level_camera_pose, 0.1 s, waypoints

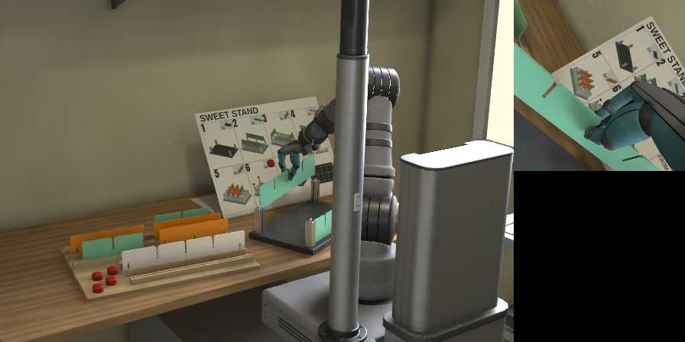R 82 615 1890, -4 99 14, -77 -12 63, 0, tips 13 32 104, 19 43 106, 4 45 105. Base. Camera 1597, 0 30 95, 100 0 0
R521654723496599514423488563000t500500500i500500500m500500500 B500500500

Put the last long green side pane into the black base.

R520656722496599514423488563000t501510496i498493497m499498499
